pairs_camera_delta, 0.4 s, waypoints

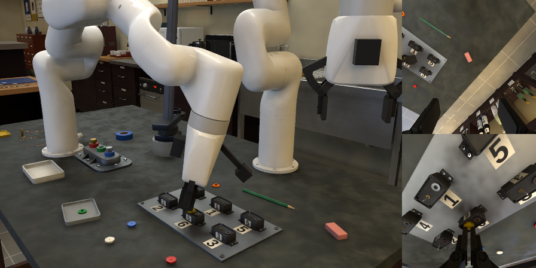R -26 126 772, -25 92 29, -9 28 -96, 5. L 249 -35 623, 1 96 28, 98 5 -21, 89. Camera 390, -1 -96 -28

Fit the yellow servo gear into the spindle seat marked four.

R: position x=+0 y=-18 z=-4 rotation rx=+0.0 ry=+0.0 rz=+0.0 grip=-4 | L: position x=+0 y=+0 z=+0
